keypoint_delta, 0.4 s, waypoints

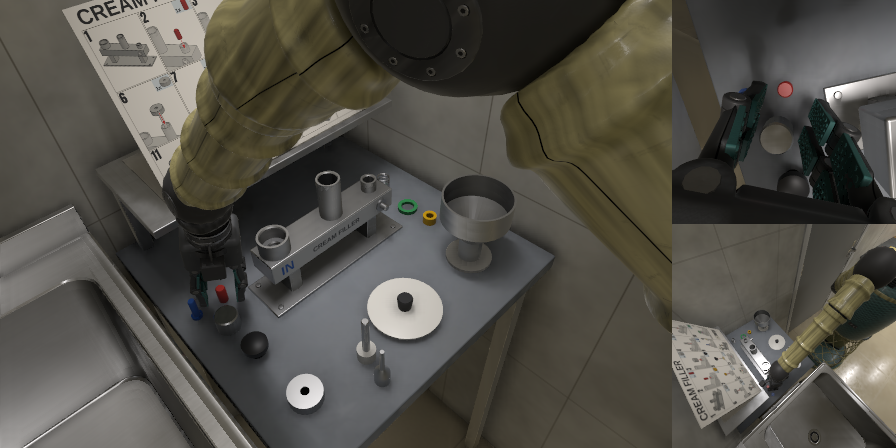R -226 601 502, -14 98 15, 97 11 21, 44. Camera 666, -5 69 72, 100 7 0

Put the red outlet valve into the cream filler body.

R494521515511501502490499497
